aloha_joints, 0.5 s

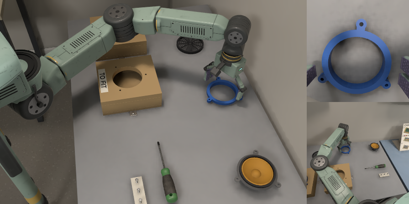R joints -13 98 86 71 84 96 117, 795 -244 31, -1 0 -100, -6 100 0, 120. Torso joints 618. Base. Camera 124 -688 873, 40 50 -77, 78 -63 0
[-0.223, 1.703, 1.507, 1.241, 1.461, 1.677, 2.050, 1.00, 0.618, 0.000, 0.000, 0.000]

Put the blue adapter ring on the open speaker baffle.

[-0.230, 1.680, 1.521, 1.263, 1.480, 1.645, 2.039, 1.00, 0.618, 0.000, 0.000, 0.000]
